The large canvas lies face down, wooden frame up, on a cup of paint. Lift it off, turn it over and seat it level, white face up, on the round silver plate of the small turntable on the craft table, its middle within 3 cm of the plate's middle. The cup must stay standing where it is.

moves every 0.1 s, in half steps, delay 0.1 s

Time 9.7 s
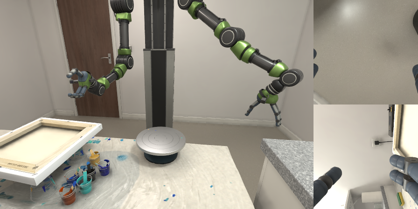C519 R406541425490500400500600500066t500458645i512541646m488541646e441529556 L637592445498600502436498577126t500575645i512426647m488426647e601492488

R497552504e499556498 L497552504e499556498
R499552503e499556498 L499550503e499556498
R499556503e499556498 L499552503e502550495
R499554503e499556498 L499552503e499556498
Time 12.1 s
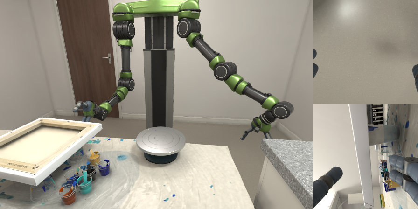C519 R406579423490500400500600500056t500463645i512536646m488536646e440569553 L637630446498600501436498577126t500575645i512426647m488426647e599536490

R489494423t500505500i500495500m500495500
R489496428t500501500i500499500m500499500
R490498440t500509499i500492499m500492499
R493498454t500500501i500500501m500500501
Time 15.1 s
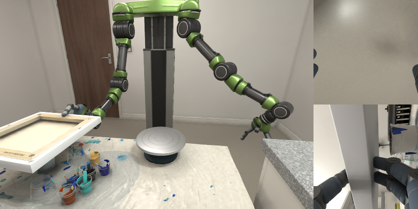C519 R404570406491481402498598481019t500480646i512516645m488516645e433564533 L637630446498600501436498577126t500575645i512426647m488426647e599536491

hold
hold
R499496503496500500500
hold
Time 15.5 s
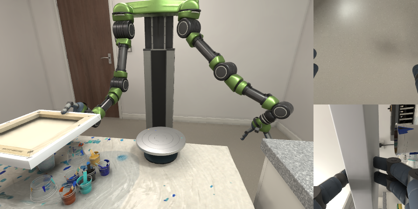C519 R404569406491481402498598481019t500480646i512516645m488516645e433564533 L637630445498600501436498577126t500575645i512426647m488426647e599536491

hold
R508484512490494503500
R515470522485488505500
R528450538476478510500
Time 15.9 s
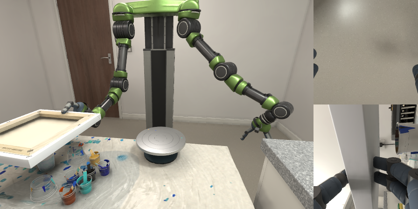C519 R405568407493478403497598478019t500480646i512516645m488516645e433564533 L637630445498600501436498577126t500575645i512426647m488426647e599536491

R536434549471470510500
R542426557466464508500
R545420558464460504500
R545420558465458502500
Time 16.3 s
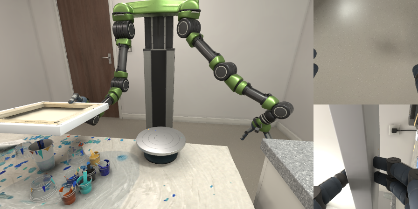C519 R411557414510464407498593464019t500480646i512516645m488516645e434565536 L637630446498600501436498577126t500575645i512426647m488426647e599536491

R544420556464456500500
R542422553466456499500
R541424551467456496500
R539428548468456494500
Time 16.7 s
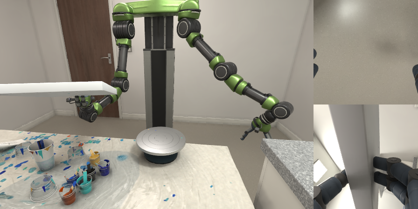C519 R418545423530450419509586450019t500480646i512516645m488516645e433565537 L637630445498600501436498577126t500575645i512426647m488426647e599536491

R538430546467456492500
R539436543468456489500t500529485i500482494
R537440539468456489500
R537444538469456486500
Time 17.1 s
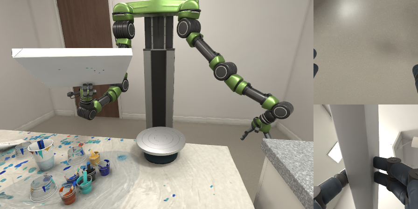C519 R424536429543439434523578442019t500480645i512516645m488516645e433565535 L637630445498600501436498577126t500575645i512426647m488426647e599536491

R536448536471456486500
R535452534471456483500
R534456532473456482500
R535460530472458480500
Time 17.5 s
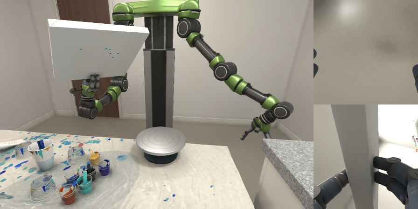C519 R430529434551427454542568440019t500480645i512516645m488516645e433563531 L637630445498600501436498577126t500575645i512426647m488426647e599536491

R534466528473458478500
R536468527475458477500
R535472525477456476500
R536476522480458472500
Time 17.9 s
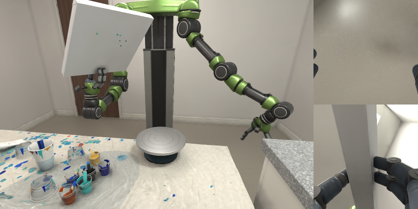C519 R436523439550416479565553445019t500480645i512517646m488516645e436561525 L637630445498600501436498577126t500575645i512426647m488426647e599536491

R535478521481458471500
R536482518483458470500
R535486516483458470500
R537490515485458470500
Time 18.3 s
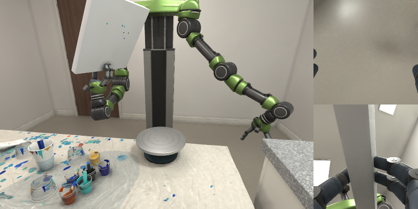C519 R441520442540408497582537457019t500481645i512517646m488517646e440560521 L637630445498600501436498577126t500575645i512426647m488426647e599536491

R538492513487458469500
R539496512490458467500
R538498510490458467500
R539502507492460466500
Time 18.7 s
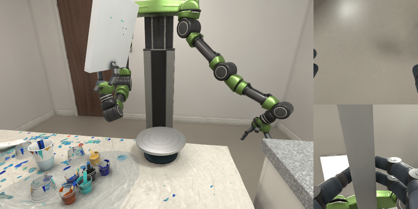C519 R447520444523403509595520476019t500482644i512518646m488517646e445559519 L637630445498600501436498577126t500575645i512426647m488426647e599536491

R538504505494460465500
R540508505497460466500i500479492m500479492
R540512505498460465500
R541514502501460466500
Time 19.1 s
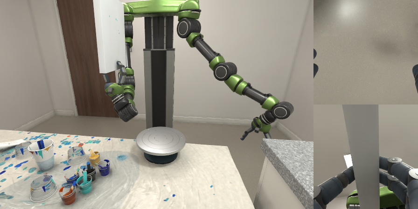C519 R452521445503401515600502496019t500483644i512519647m488519647e451559519 L637630445498600501436498577126t500575645i512426647m488426647e598536491

R542516499501460466500
R544520498503460465500t500524488i500477490m500477490
R543522497505460464500
R545526496507460465500
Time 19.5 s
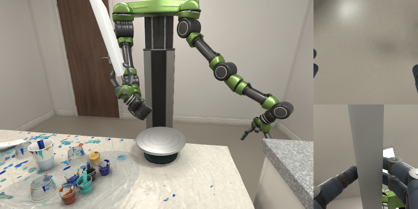C519 R458525444481402512597483517018t500484643i512519647m488519647e457558520 L637630445498600501436498577126t500575645i512426647m488426647e598536491

R545528496508460467500
R546530493511462468500
R546532493512462470500
R547534490514462469500t500522490i500475489m500475489
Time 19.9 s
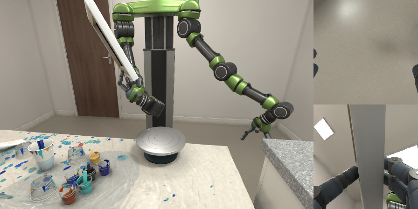C519 R464529443465407503588467533018t500484643i512520647m488520647e461559523 L637630445498600501436498577126t500575645i512426647m488426647e598536491

R547536490516460470500
R547538488516460470500
R549540487519460471500
R549544487520462472500
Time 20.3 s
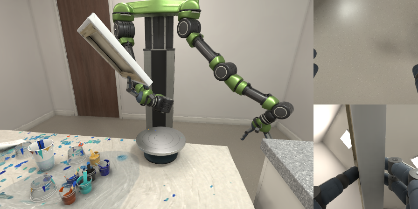C519 R471535440450414486573450547018t500484642i512520647m488520647e465560527 L637630445498600501436498577126t500575645i512426647m488426647e598536491

R551546486522462473500
R550546484523462475500
R552548483524460477500t500521491
R552550483524460477500
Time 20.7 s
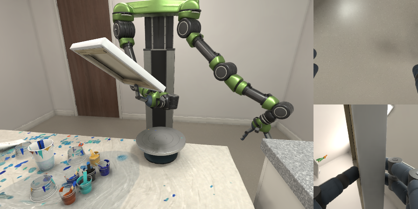C519 R479543437443426465554434553018t500485642i512520648m488520647e466561532 L637630445498600501436498577126t500575645i512426647m488426647e598536491

R552552483525460479500
R552554483526462480500
R554556482527462482500
R554556482530462483500t500520492i500474488m500474488
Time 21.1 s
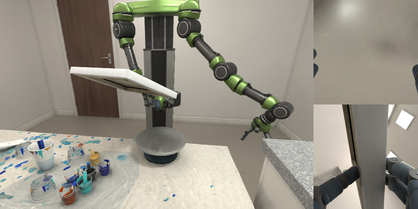C519 R487552433444439444534421551018t500485642i512520648m488520648e466563537 L637630445498600501436498577126t500575645i512426647m488426647e598536491

R556558481530460485500
R554560482531460487500
R556560481530460488500
R556562483530460492500
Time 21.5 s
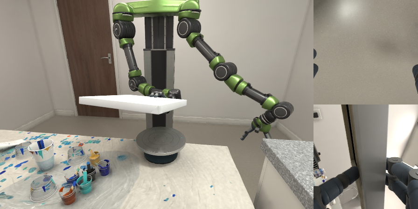C519 R497563429455458422515410540018t500485642i512520648m488520648e464564541 L637630445498600501436498577126t500575645i512426647m488426647e598536491

R555562484529460495500
R547554488524464499500t500519493i500473487m500473487
R538542490519472502500
R521526494511482504500
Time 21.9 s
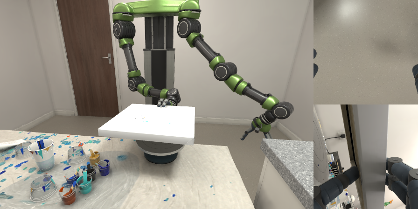C519 R506573426470471409507404528018t500484643i512520648m488520648e462565543 L637630445498600501436498577126t500575645i512426647m488426647e598536491

hold
R503502501501496502500
R501498502
hold
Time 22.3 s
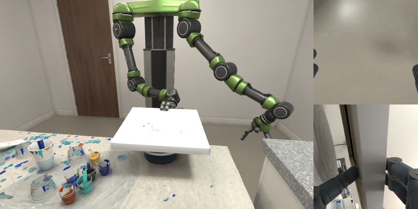C519 R507575426474474407507403525019t500484643i512519648m488520648e461565543 L637630445498600501436498577126t500575645i512426647m488426647e598536491

R499496503496500500500
hold
hold
R496510502494498501500
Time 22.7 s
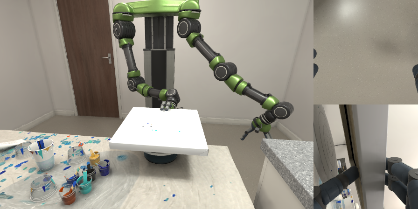C519 R508575426474474407507403525019t500484643i512519648m488520648e462565543 L637630445498600501436498577126t500575645i512426647m488426647e598536491

R494522501
R492540502493498499500t500519494m500473487
R492546502493498499500
R492544502
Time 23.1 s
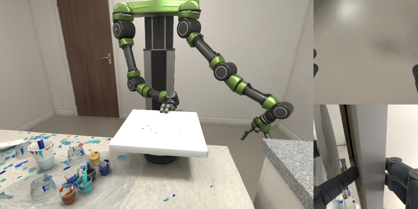C519 R507579426475473407506404527019t500483643i512519647m488519647e461565543 L637630445498600501436498577126t500575645i512426647m488426647e598536491

R495536503
R496526502502498499500
R497520504506498499500
R497518504513500498500
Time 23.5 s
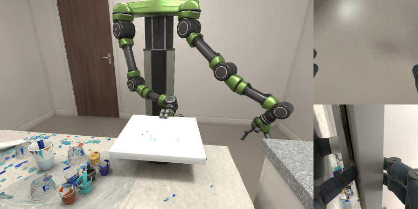C519 R507585426476474407506404526019t500482644i512518647m488518647e461565543 L637630445498600501436498577126t500575645i512426647m488426647e598536491

R498518505516500496500
R498516505519500497500
R498516505519500497500
R497514504517500498500t500522492
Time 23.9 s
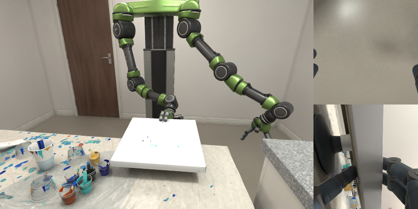C519 R506589426476484404504401516019t500481645i512517647m488517647e461566543 L637630445498600501436498577126t500575645i512426647m488426647e598536491

R499512503515500499500
R499508503t500524490i500478489m500477489
hold
R499502503502500499500
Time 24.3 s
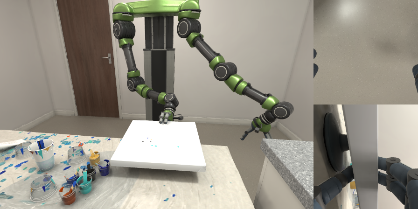C519 R507590426476490403503400509019t500480645i512516646m488516646e461566543 L637630445498600501436498577126t500575645i512426647m488426647e598536491

hold
hold
hold
R497502504503500501500t500519493i500483493m500483493
Rt500507498i500494498m500494498
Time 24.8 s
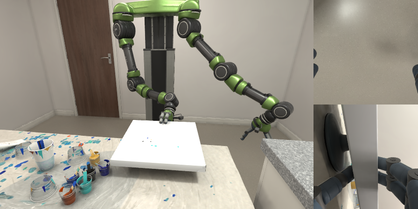C519 R507590426476491403503400509019t500480645i512516646m488516646e461565543 L637630445498600501436498577126t500575645i512426647m488426647e598536491

Rt500499500i500501500m500501500
Rt500498500i500502500m500502500
Rt500496500i500502500m500502500
Rt500496500i500503500m500503500
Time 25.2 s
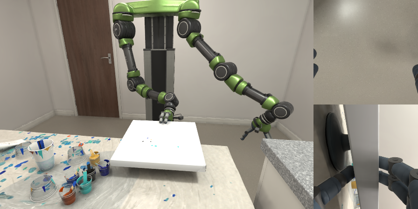C519 R506591426476492403503400507025t500478646i512520647m488520647e461566543 L637630445498600501436498577126t500575645i512426647m488426647e598536491

Rt500492500i500510500m500510500
Ri500510500m500510500
Ri500506500m500507500
Rm500502500
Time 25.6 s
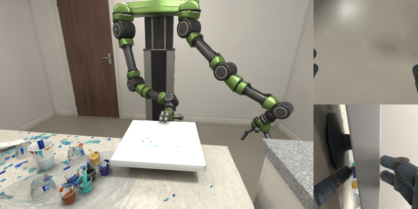C519 R506591426476492403503400507042t500470646i512529647m488529647e461566543 L637630445498600501436498577126t500575645i512426647m488426647e598536491

R500498504
R502498517
R506498535
R512496561
R520494581t500496500i500504500m500504500
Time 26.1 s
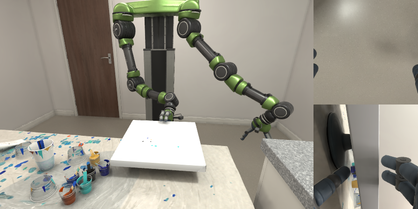C519 R507591428476492403503400507042t500470646i512529647m488529647e460566544 L637630445498600501436498577126t500575645i512426647m488426647e598536491

R523482596t500491500i500509500m500509500
R526470601
R525458604
R523450600
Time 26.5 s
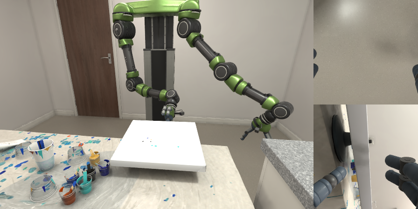C519 R511588443476492403503400507058t500462646i512537647m488537647e456568552 L637630446498600501436498577126t500575645i512426647m488426647e598536491

R520452586
R515462571
R511474544
R503486525
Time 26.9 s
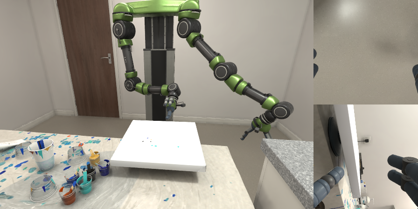C519 R514582455476492403503400507060t500461646i512538647m488538647e454568555 L637630446498600501436498577126t500575645i512426647m488426647e598536490

R501494511
hold
hold
hold
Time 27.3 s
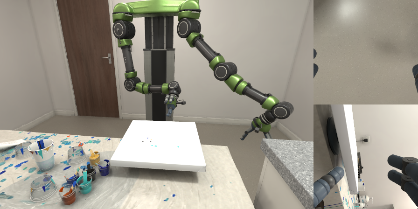C519 R514581458476492403503400507060t500461646i512538647m488538647e453568556 L637630445498600501436498577126t500575645i512426647m488426647e598536490

hold
hold
hold
hold
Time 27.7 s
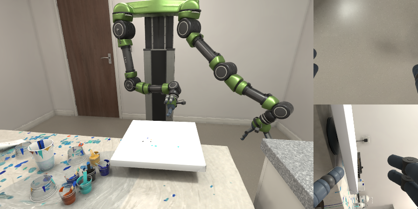C519 R514581458476492403503400507060t500461646i512538647m488538647e453568556 L637630445498600501436498577126t500575645i512426647m488426647e598536490

hold
hold
hold
hold
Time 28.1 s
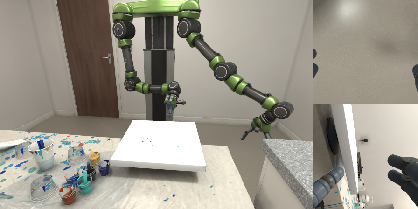C519 R514581458476492403503400507060t500461646i512538647m488538647e453568556 L637630445498600501436498577126t500575645i512426647m488426647e598536491

done
